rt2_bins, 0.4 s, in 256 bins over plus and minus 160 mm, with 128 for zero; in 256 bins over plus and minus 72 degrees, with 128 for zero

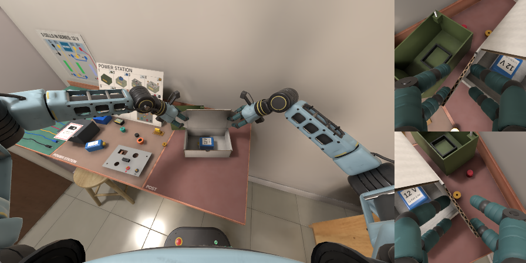R 574 -168 940, 41 47 -78, 78 -62 3, 25, tips 19 -21 131, 19 21 131, -19 21 131, -19 -21 131. L 574 78 939, 41 -47 -78, -78 -62 -4, 25, tips 19 21 131, 19 -21 131, -19 -21 131, -19 20 131. Base. Camera 131 0 1368, 65 1 -76, 1 -100 0

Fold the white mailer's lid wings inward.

0 117 135 127 131 125 86 197 128 128 128 128 128 128 128 128 128 128 128 128 117 121 127 125 124 170 198 128 128 128 128 128 128 128 128 128 128 128 128 128 128 128
